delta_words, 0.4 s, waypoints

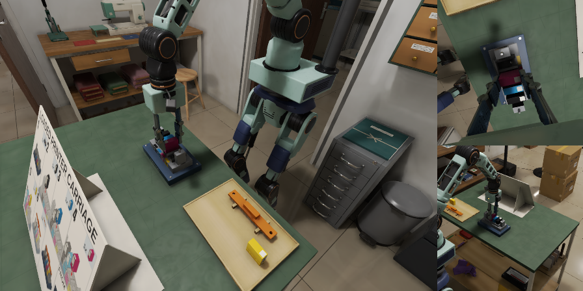R -136 427 519, -1 100 0, -79 -1 -61, 44. Base. Camera 530, 2 65 76, 100 -4 0

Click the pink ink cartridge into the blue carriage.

R down 21 tipaway 0 close 10 B500500500
